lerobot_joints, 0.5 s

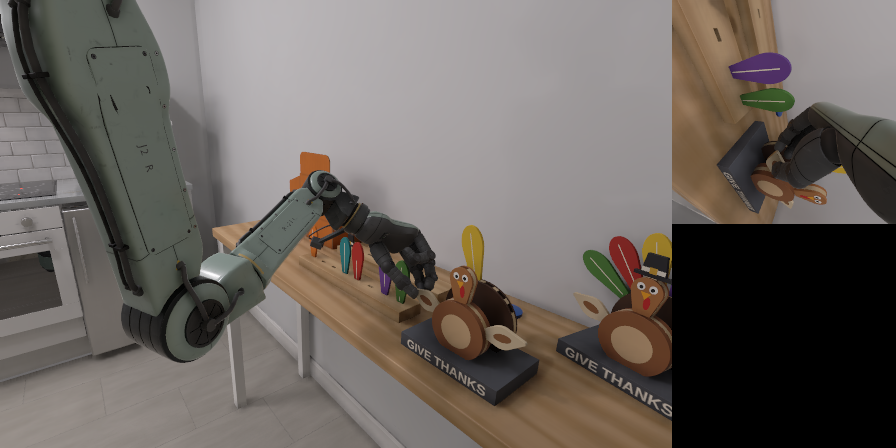R joints -12 2 110 -50 -84 -3, 548 -93 112, -13 -72 -69, 99 -17 -2, 16, tips 20 39 149, 31 74 150, 8 74 150, -13 48 79. Torso joints 733. Base. Camera -39 -408 429, 71 64 -28, 67 -74 0
{"j1.pos": -11.8, "j2.pos": 2.2, "j3.pos": 109.9, "j4.pos": -49.6, "j5.pos": -84.0, "j6.pos": -3.2, "grip.pos": 14, "thumb_x.pos": 19.5, "thumb_y.pos": 38.9, "thumb_z.pos": 148.7, "index_x.pos": 30.9, "index_y.pos": 74.1, "index_z.pos": 149.6, "middle_x.pos": 8.1, "middle_y.pos": 73.8, "middle_z.pos": 149.7, "ring_x.pos": -13.3, "ring_y.pos": 48.4, "ring_z.pos": 78.8, "t1.pos": 732.9, "forward.pos": 0.0, "left.pos": 0.0, "turn_left.pos": 0.0}

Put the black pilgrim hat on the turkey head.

{"j1.pos": -20.3, "j2.pos": 8.5, "j3.pos": 111.9, "j4.pos": -48.1, "j5.pos": -95.3, "j6.pos": 0.1, "grip.pos": 14, "thumb_x.pos": 19.6, "thumb_y.pos": 38.7, "thumb_z.pos": 148.8, "index_x.pos": 30.9, "index_y.pos": 74.4, "index_z.pos": 149.7, "middle_x.pos": 8.1, "middle_y.pos": 73.3, "middle_z.pos": 149.7, "ring_x.pos": -13.2, "ring_y.pos": 48.5, "ring_z.pos": 79.5, "t1.pos": 732.9, "forward.pos": 0.0, "left.pos": 0.0, "turn_left.pos": 0.0}
